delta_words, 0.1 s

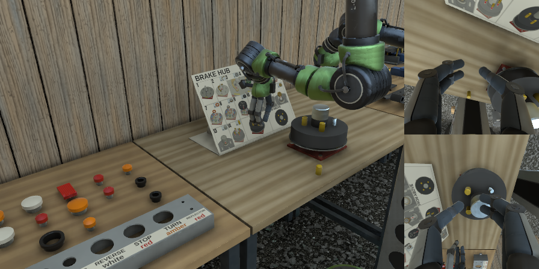R 406 415 1207, 0 100 1, 67 1 -74, 28, tips 0 -23 145, 12 22 147, -12 22 146. L 179 477 1109, 0 100 -1, 64 1 77, 26, tips 0 22 145, 12 -21 146, -12 -21 146. Base. Camera 618, -2 43 90, 100 5 0

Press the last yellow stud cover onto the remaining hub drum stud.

R left 22 down 15 near 69 tipnear 1 ccw 13 open 1t500500500i500501500m500500500 L left 16 down 17 near 6 tipaway 0t500500500i500500500m500499500 B500500500
